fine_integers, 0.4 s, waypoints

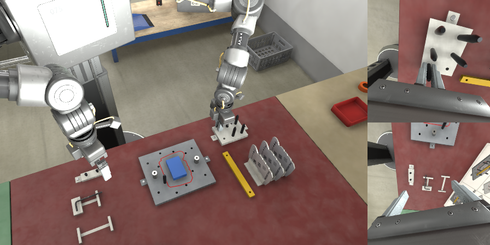R 465 -186 229, 0 0 -100, 100 6 -1, 110. L 500 300 33, 0 0 -100, 96 -29 -1, 12. Camera 914 -244 911, -47 40 -79, 63 78 2
46459,-18610,22914,-21479,-22911,96,11000,50036,30039,3257,-25212,-18661,27,1159

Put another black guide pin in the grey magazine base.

46419,-18583,22942,-21481,-22915,91,11000,50010,30069,3314,-25204,-18679,2,0
